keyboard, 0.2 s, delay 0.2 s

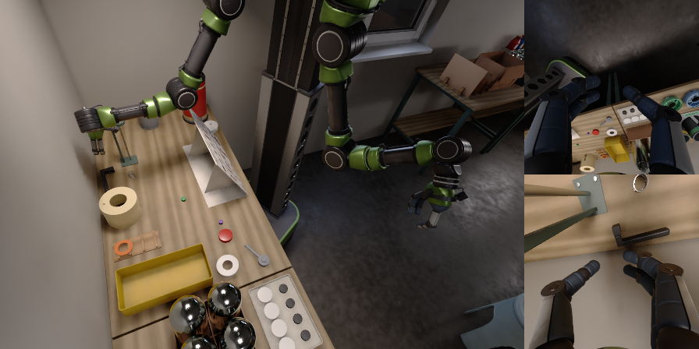R -598 881 881, -17 98 8, 28 12 -95, 32, tips 0 -26 145, 12 24 146, -12 24 147. L 564 687 483, 0 100 0, -3 0 -100, 32, tips 0 25 145, 12 -24 146, -12 -24 146. Base. Camera 1041, 8 74 67, 99 -11 0

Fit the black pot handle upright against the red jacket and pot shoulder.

R> a5 f27 w7 k2 q3 l2
